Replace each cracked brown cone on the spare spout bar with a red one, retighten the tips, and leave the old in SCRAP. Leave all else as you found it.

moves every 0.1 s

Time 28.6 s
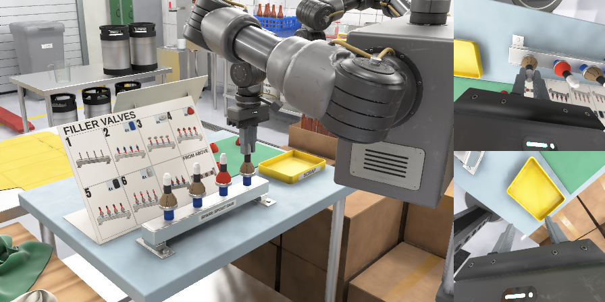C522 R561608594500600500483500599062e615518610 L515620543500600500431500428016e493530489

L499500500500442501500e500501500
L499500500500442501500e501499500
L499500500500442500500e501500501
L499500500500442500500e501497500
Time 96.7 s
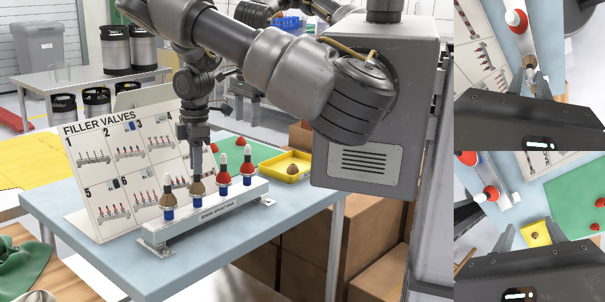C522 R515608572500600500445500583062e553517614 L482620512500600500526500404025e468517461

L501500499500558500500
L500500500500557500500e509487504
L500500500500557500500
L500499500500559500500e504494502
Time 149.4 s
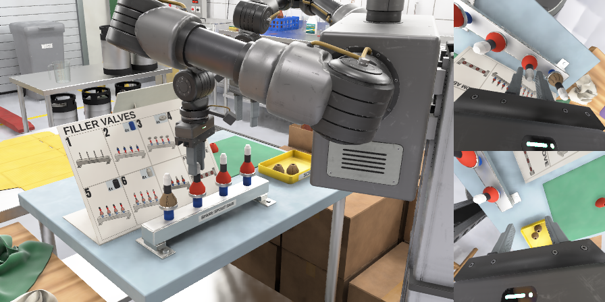C522 R515609572500600500445500584062e553517614 L482620512500600501456501410026e463528459

L501500500500444500500
L501499500500445500500e500501500
L500500499500444499500e501496500
L499499499500445500500
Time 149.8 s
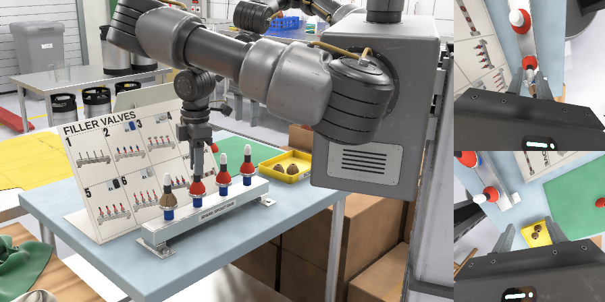C522 R515608572500600500445500584062e553517614 L482620512500600501542501409026e463527459

L500500499500444500500e500500500
L500500500500444499500e501500501
L500500500500445499500
L500500500500445500500e501499501
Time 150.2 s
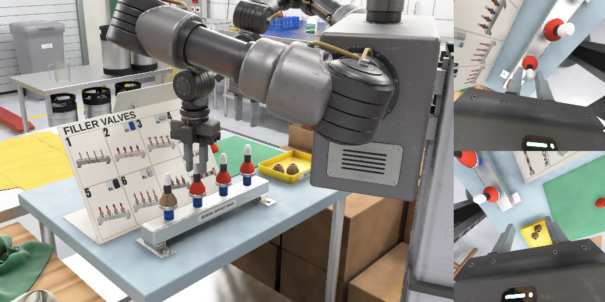C522 R515609572500600500445500584062e553517614 L482620512500600500594500467026e463527459

L500500500500444500500e501498501
L500499500500448500500
L501500500500467500500
L500500499500487500500
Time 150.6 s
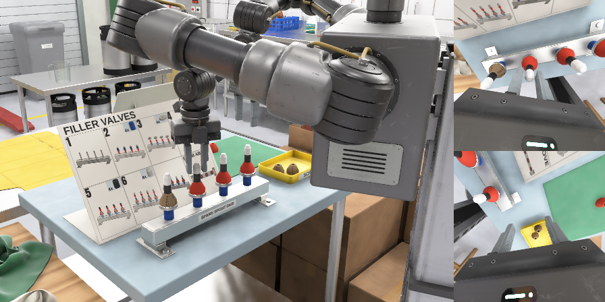C522 R515609572500600500445500584062e553517614 L482620512500600500594500533026e463528459

hold
hold
L501500500500508500482
L501500500500518500500
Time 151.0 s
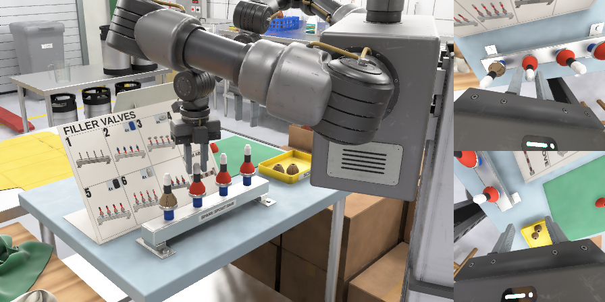C522 R515609572500600500445500584062e553517614 L482620512500600500595500532026e463528459

L500500500500534500500
L500500500500548500500e504487501
L500500500500555500500
L500500500500556500500
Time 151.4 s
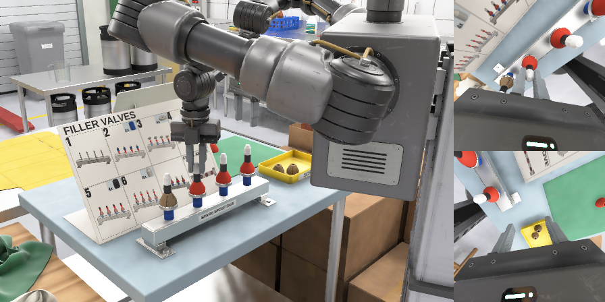C522 R515608572500600500445500584062e553517614 L482620512500600500596500471016e464524460

L500500500500556500500
L500500500500555500500e507487504
L500500500500555500500
L500500500500556501500
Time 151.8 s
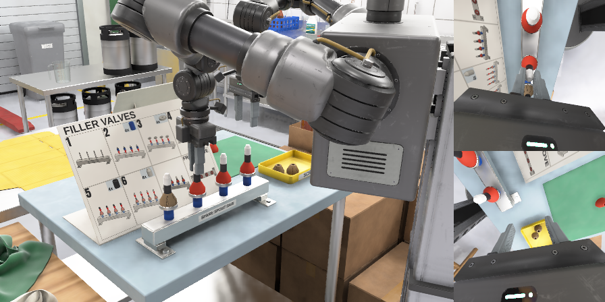C522 R515608572500600500445500584062e553517614 L482620512500600500555500416016e466520461

L499500500500556501500
L499500500500556501500e508487504
L499500500500557501500
L499500500500556501500
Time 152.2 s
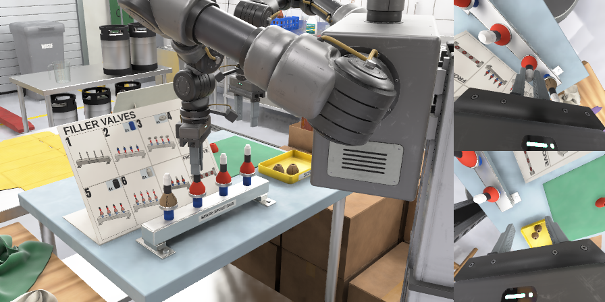C522 R515608572500600500445500584062e553517614 L482620512500600500478500403016e469515462

L499500500500556501500
L500500500500556501500e505494503
L500500500500556500500
L500500500500557500500e501498500
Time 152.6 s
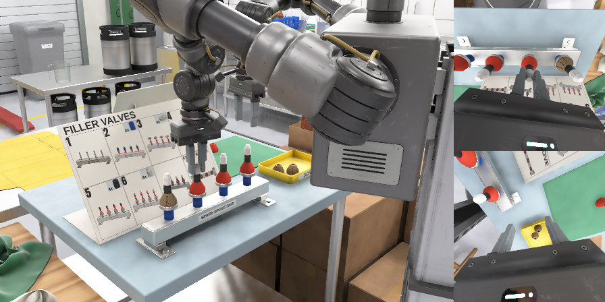C522 R515609572500600500445500584062e553517614 L482620512500600500409500458016e471512463

L500500500500556500500
L500500500500554500500e499501499
L500500500500542500500e496504498
L500500500500528500500
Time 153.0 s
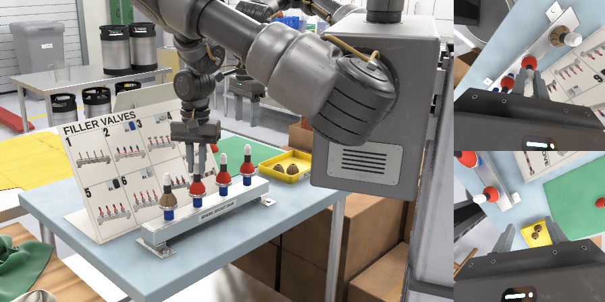C522 R515609572500600500445500584062e553517614 L482620512500600500404500529016e471513463

L500500500500521500500
L500500500500519500500
L500500500501519500500
L500500500501519500500
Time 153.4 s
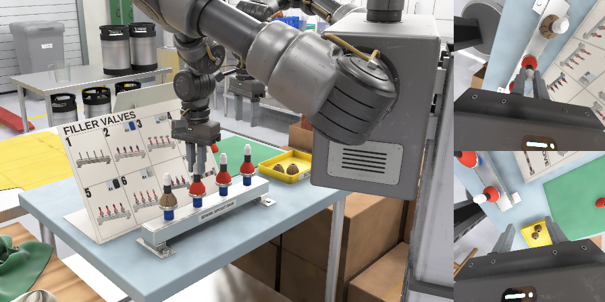C522 R515609572500600500445500584062e553517614 L482620512500600500416500555016e472512464

L500500500500519500500e499501499
L500500500500519500500e496505498
L500499500500519500500
L500499500500518500500
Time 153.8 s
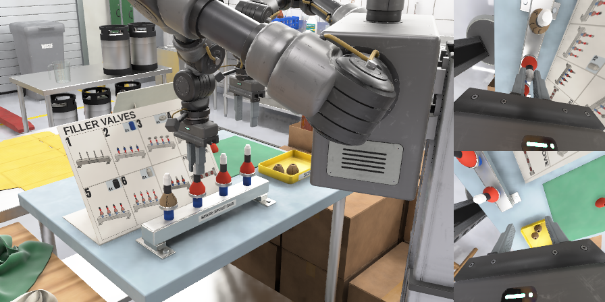C522 R515608572500600500445500584062e553517614 L482620512500600500434500575016e471512463

L500499500500515500500
L500499500500510500500
L500500500500497500500
hold
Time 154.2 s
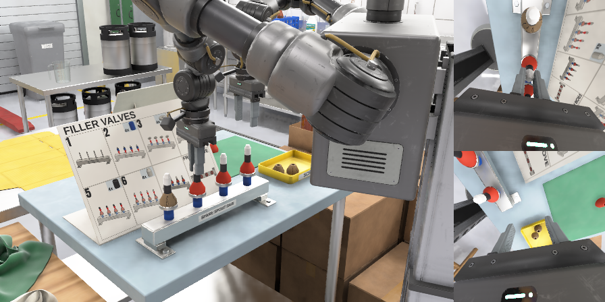C522 R515608572500600500445500584062e553517614 L482620512500600500443500582016e472512464

hold
hold
hold
R496500496500501500500 L500500500500500500515
R490500490500502500500 L500499500500501500511
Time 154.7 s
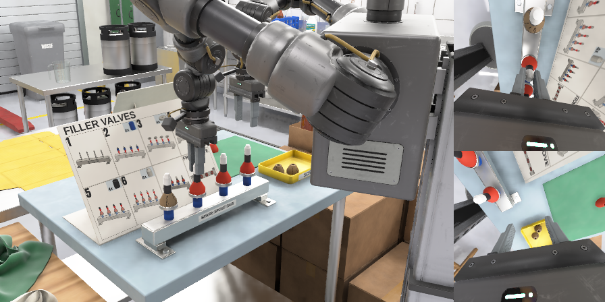C522 R514609571500600500446500584062e552517614 L482620512500600500441500581016e472512464

R481500481500504500500 L500493500500506500500
R474499475500505500500 L499486499500512500509
R472499472500506500500 L494478494500523500500
R473500472500505500500 L488474487501534500511
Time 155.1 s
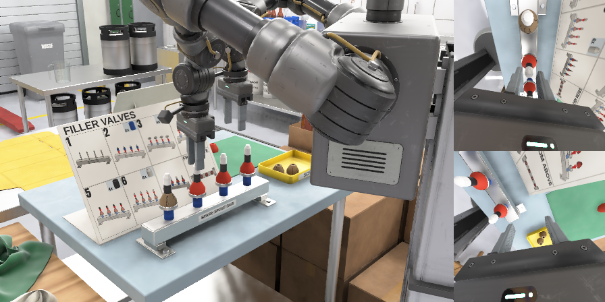C522 R505608563500600500451500587062e540516606 L481615512500600500456500590032e473507462

R479500479500504500500 L480478479500541500500
R487500486500503501500 L473486473500542500503
R494499494 L472498473500538500500
Re500496498 L475508476500530500500
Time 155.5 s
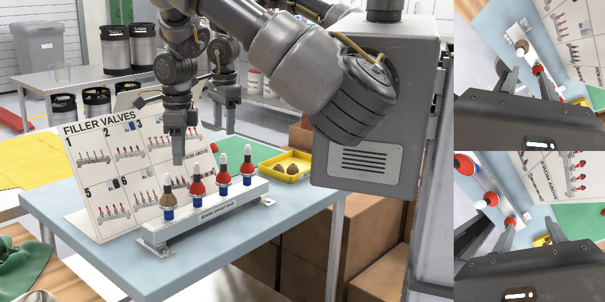C522 R499608556500600500455500590062e533516601 L471609502500600501512499599041e471500452

R500500501 L482516483499520500500
L489520490500511500500e494509500
L495520495500505500500e495511504
L498516498
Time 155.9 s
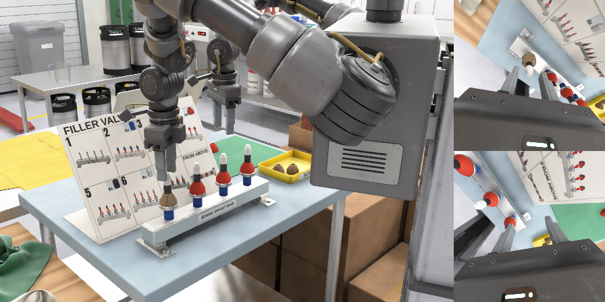C522 R499608556500600500455500590062e533515601 L466617497500600500532500595041e468503450

L500510500
L500506500
hold
hold
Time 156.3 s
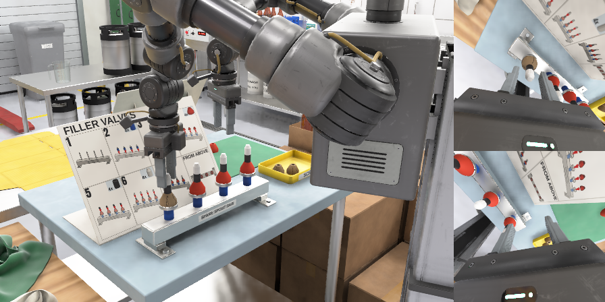C522 R499608556500600500455500589062e533515601 L465620497500600500532500595041e467506451

hold
L501500500500500500486
hold
L500500501
hold
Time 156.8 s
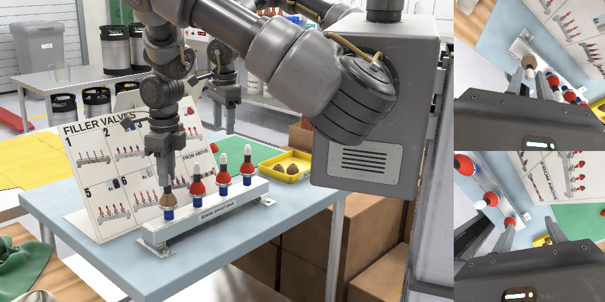C522 R499608556500600500455500589062e533515601 L466620497500600500532500595027e467506451

hold
hold
L501500499500496500481
L501500499500488500500
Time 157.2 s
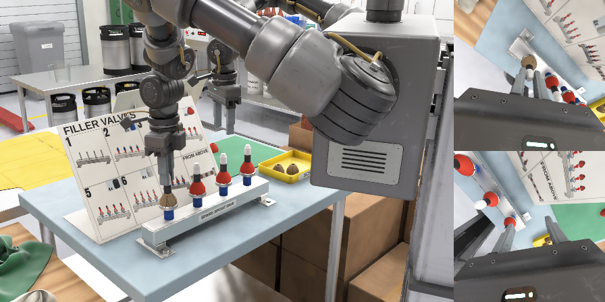C522 R499608556500600500455500589062e533515601 L466620497500600500530500595017e467506451

L501500500500475500500e491509492
L500500500500458500500
L500500500500447500500
L500500500500443500500
